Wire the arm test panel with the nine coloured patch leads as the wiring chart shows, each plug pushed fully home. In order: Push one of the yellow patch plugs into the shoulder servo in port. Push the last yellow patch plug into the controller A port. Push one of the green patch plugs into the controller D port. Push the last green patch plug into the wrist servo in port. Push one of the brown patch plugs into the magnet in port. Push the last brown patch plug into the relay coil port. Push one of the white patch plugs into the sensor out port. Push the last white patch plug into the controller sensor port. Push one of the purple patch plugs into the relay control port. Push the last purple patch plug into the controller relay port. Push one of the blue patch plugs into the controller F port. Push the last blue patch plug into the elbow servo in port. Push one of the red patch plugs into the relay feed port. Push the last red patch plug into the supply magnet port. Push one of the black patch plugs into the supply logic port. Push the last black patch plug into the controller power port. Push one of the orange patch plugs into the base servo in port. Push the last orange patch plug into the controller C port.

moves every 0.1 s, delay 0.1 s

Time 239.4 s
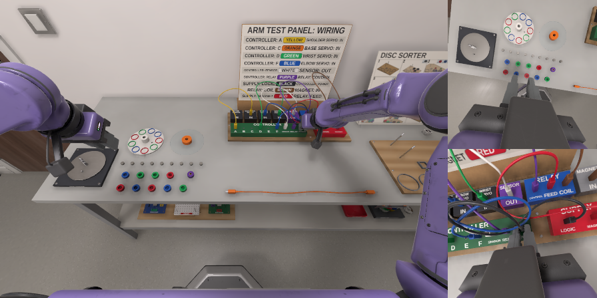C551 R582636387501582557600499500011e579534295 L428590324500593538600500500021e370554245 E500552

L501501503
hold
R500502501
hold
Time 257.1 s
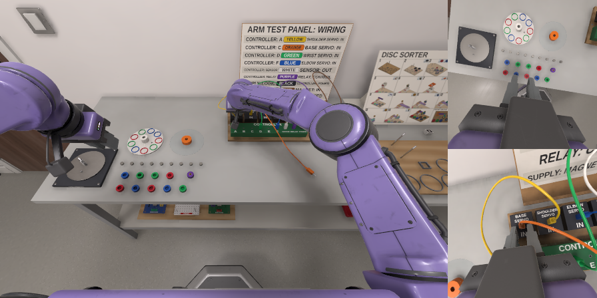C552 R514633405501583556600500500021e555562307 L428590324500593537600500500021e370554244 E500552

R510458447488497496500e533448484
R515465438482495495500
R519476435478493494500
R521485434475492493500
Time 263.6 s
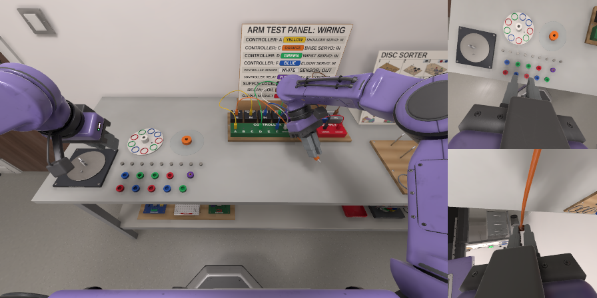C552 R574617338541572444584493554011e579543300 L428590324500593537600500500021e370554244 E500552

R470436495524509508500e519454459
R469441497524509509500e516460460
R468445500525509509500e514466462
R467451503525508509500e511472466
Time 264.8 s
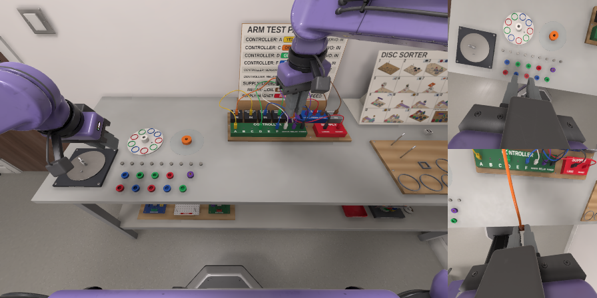C552 R544579344511599507597488521011e588517273 L428590324500593538600500500021e370554244 E500552

R466518532525508509500
R469533534525508508500e493502508
R474547534525507508500
R480560532522506507500
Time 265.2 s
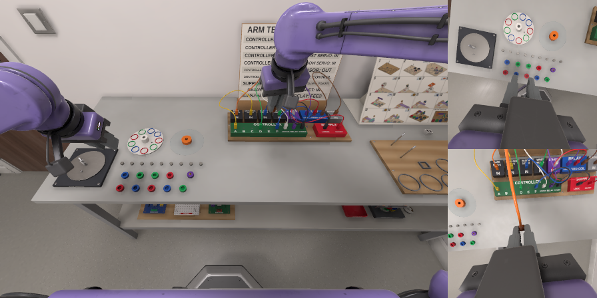C552 R534585354505595531599492509011e586516274 L428590324500593538600500500021e370554244 E500552

R487567530520505507500
R492571530516504506500e475512525
R496571532513503505500e472517530
R499568538509502503500e472526536
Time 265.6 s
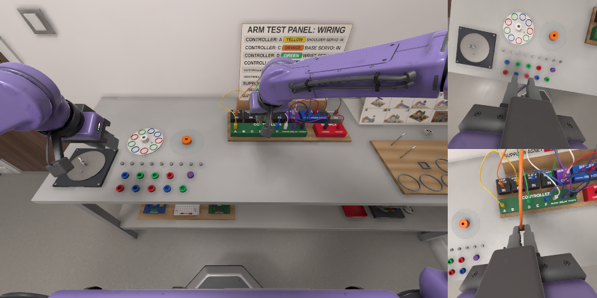C552 R530604363501587549600497502011e580518279 L428590324500593538600500500021e370554244 E500552

R500563543506501502500e472532539
R501554546504501501500e477537538
R501545545e483538535
R501536539e488536529
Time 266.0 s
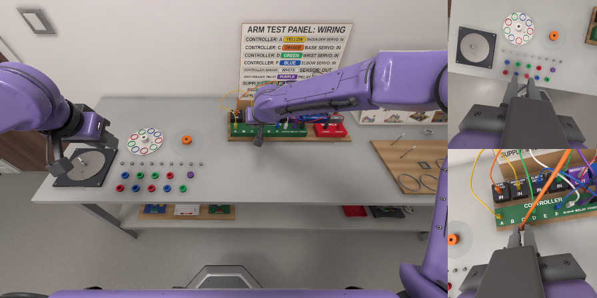C552 R529622376500584555600500500011e572526290 L428590324500593538600500500021e370554244 E500552

R502527532e492531522
R501518521501500500500e495521514
R501510512
hold
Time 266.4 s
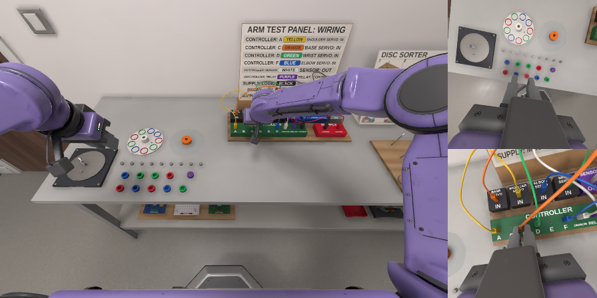C552 R529630385500583556600500500011e569536297 L428590324500593538600500500021e370554244 E500552

hold
hold
hold
hold
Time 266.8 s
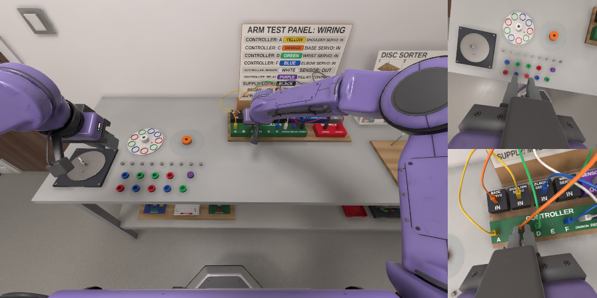C552 R529631386500583556600500500011e569537298 L428590324500593538600500500021e370554244 E500552

hold
hold
R501501500
R501503501
R501505501
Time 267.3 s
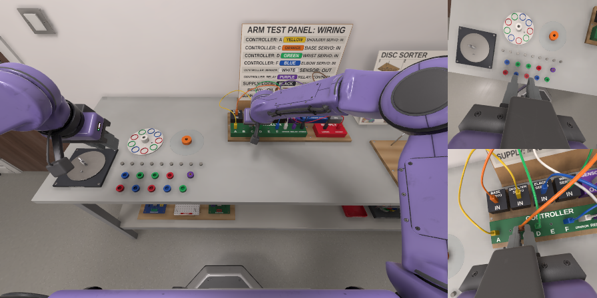C552 R529631386500583556600500500011e569537298 L428590324500593538600500500021e370554244 E500552

R501506501
R500507500
R500507500
R500507500
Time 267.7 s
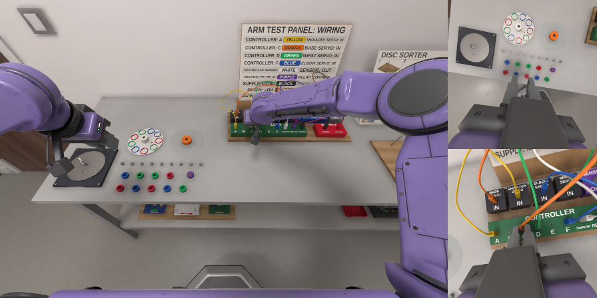C552 R530632386500583556600500500011e568538299 L428590324500593538600500500021e370554244 E500552

R500509500
R501509501
R501510501
R501510501
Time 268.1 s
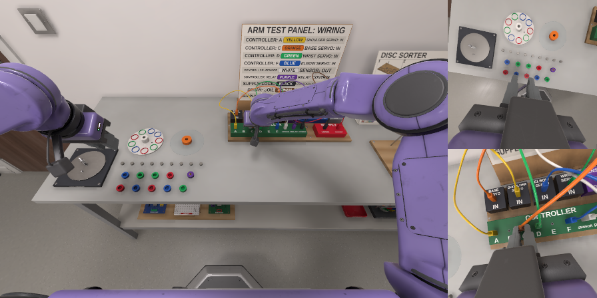C551 R530634386500583556600500500011e568539300 L428590324500593538600500500021e370554245 E500552

R501511501
R501513501
R501514501
R501516501
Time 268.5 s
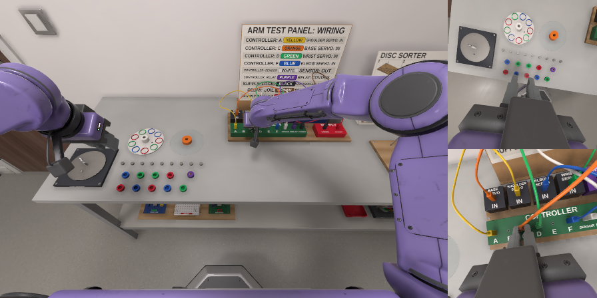C551 R530635387500582557600500500011e567539300 L428590324500593538600500500021e370554245 E500552

R500502502500500500500
R501502501499500500500
hold
hold
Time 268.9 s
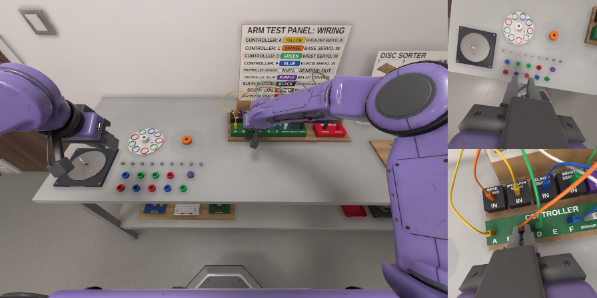C551 R530636387500582557600500500011e566539300 L428590324500593538600500500021e370554245 E500552

hold
hold
hold
R501501501499500500510
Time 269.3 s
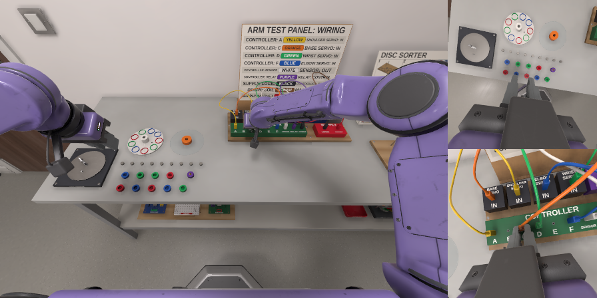C551 R530636386500582557600500500011e566539300 L428590324500593538600500500021e370554245 E500552

R501500501
R500499501
hold
hold
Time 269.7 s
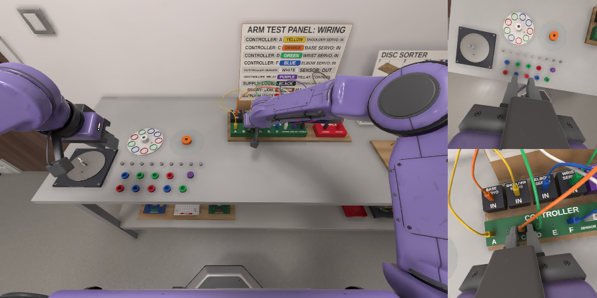C552 R530636386500583556600500500021e567539300 L428590324500593537600500500021e370554244 E500552

R500497498
R500489492
R501477483
R502460473e513466477
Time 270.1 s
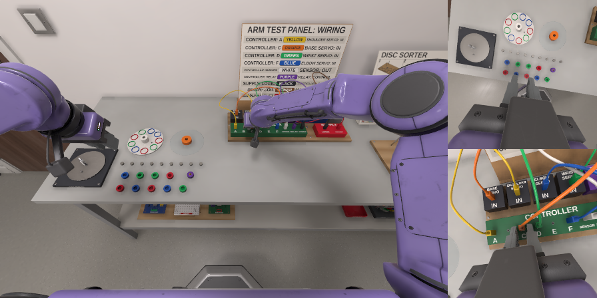C552 R530634385500583556600500500021e567539299 L428590324500593537600500500021e370554244 E500552

R505448465499500500500e521459469
R512442459497500500500e532459462
R522443454495500500500e541462457
R532450450493500500500e549469453
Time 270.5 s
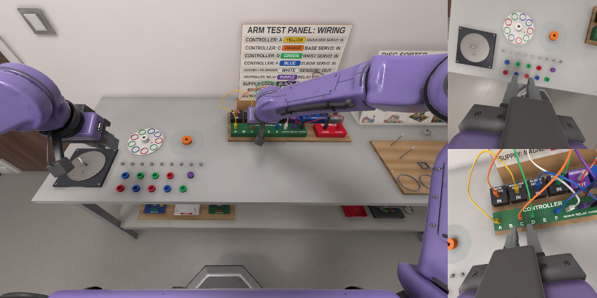C552 R532620376500583555600500500021e572528291 L428590324500593538600500500021e370554244 E500552

R539456446492500500500e554476451
R544463443491500500500e557484448
R547469442491500499503e557490445 L500500500500500500503
R549473441492499499500e556497442
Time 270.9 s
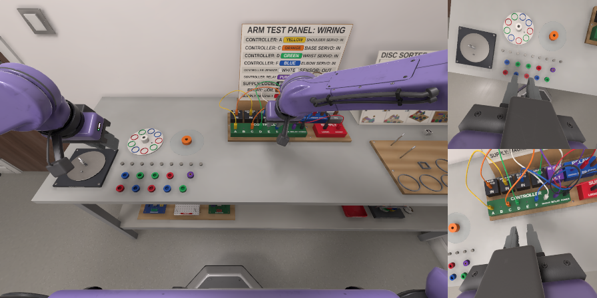C552 R543606360500587549600500500021e587519277 L428590324500593537600500500021e370554244 E500552

R549476441492499499523e557505440 L500500500500500500526
R547478442493499500500e561518441
R544480445494500500523e571543449 L501500499500500500523
R540481449494500500500e577570460
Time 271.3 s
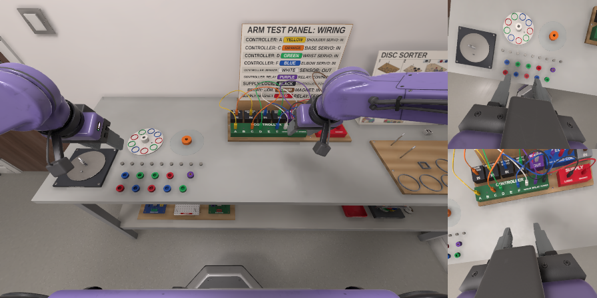C552 R558598343499590543600500501061e605519259 L428590324500593537600500500062e370554244 E500552

R538482454495500500524e571588471 L501500500500500500523
R535483461496500499500e556588479
R530486468e538575484
R522490477e521552490 L499500500
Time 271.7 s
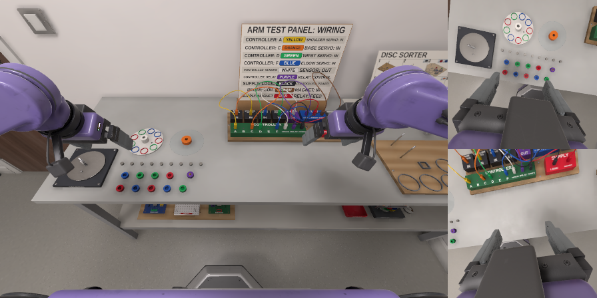C552 R568593329498592539600501501094e626541248 L428590324500593537600499500094e369554244 E500552

R513494487e510529495
Re503512499
hold
hold
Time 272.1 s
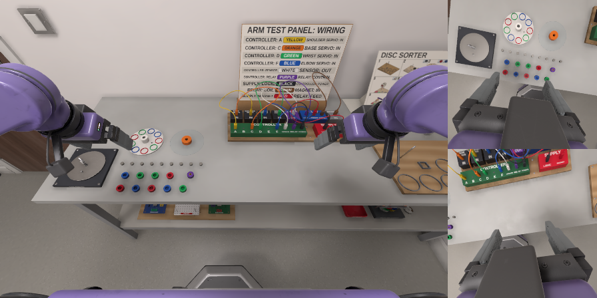C552 R573591325499592539600500501094e632554246 L428590324500593537600500500094e370554244 E500552

R501500500499500500500
hold
hold
hold
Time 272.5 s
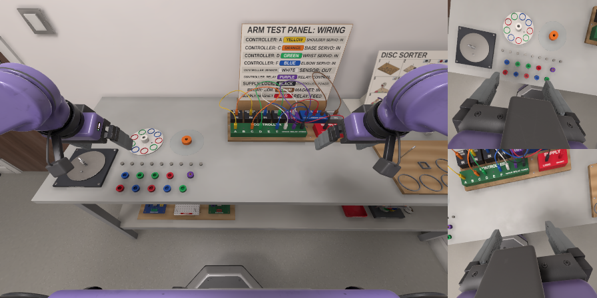C552 R573591325500593538600500501094e632554246 L428590324500593537600500500094e370554244 E500552

hold
hold
hold
hold
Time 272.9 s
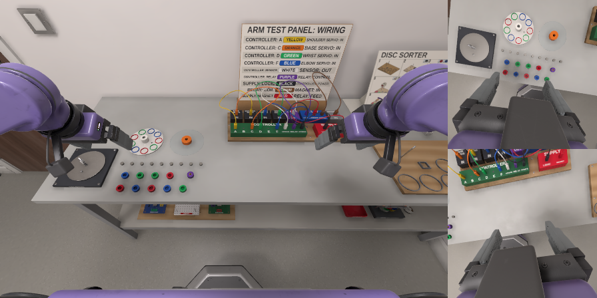C552 R573591325500593538600500501094e632554246 L428590324500593537600500500094e370554244 E500552

hold
hold
hold
hold
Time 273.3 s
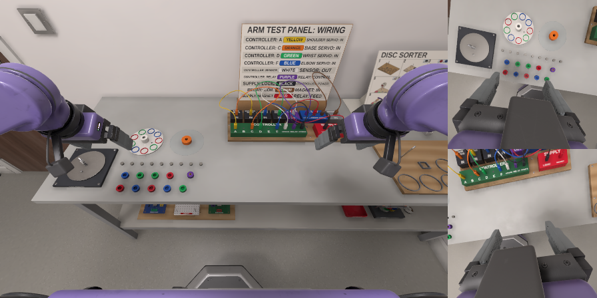C552 R573591325500593538600500501094e632554246 L428590324500593537600500500094e370554244 E500552

done
